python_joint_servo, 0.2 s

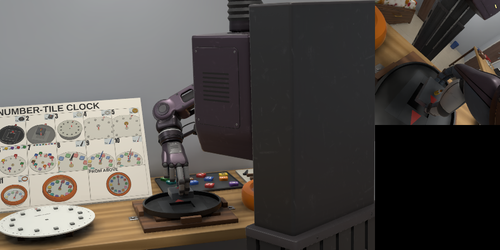R joints 88 38 -116 85 127 -75 -116, 418 -146 849, 1 0 -100, -85 52 -1, 49, tips 13 8 104, 20 70 105, 5 70 105, -9 35 47, -18 35 43. Torso joints 662. Base. Camera -738 855 1276, 74 -66 -17, -67 -74 -4
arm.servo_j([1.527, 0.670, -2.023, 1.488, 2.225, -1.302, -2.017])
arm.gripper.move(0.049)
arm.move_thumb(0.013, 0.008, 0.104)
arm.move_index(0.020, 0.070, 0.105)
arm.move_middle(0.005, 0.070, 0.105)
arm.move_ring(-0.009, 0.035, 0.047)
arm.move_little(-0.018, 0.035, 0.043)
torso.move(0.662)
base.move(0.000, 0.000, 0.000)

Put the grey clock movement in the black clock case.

arm.servo_j([1.508, 0.666, -2.019, 1.466, 2.227, -1.307, -2.039])
arm.gripper.move(0.035)
arm.move_thumb(0.017, 0.052, 0.089)
arm.move_index(0.018, 0.045, 0.101)
arm.move_middle(0.005, 0.047, 0.099)
arm.move_ring(-0.009, 0.035, 0.048)
arm.move_little(-0.018, 0.034, 0.043)
